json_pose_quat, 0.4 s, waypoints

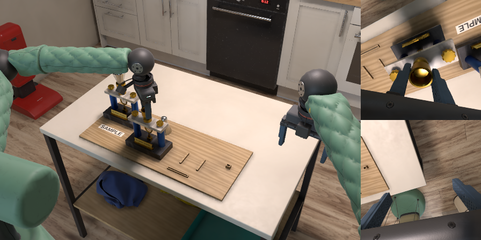R 719 -366 273, 0 0 -100, 0 -100 0, 110. L 688 186 175, 0 0 -100, 53 85 0, 36. Camera -62 -562 1013, 60 48 -64, 60 -80 -3
{"right": {"position": [0.719, -0.366, 0.273], "rotation": [0.000, 1.000, 0.000, -0.001], "gripper": 0.110}, "left": {"position": [0.688, 0.186, 0.175], "rotation": [0.001, -0.277, -0.961, -0.002], "gripper": 0.036}}

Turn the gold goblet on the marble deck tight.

{"left": {"position": [0.687, 0.186, 0.175], "rotation": [0.001, -0.323, -0.946, -0.002], "gripper": 0.046}}
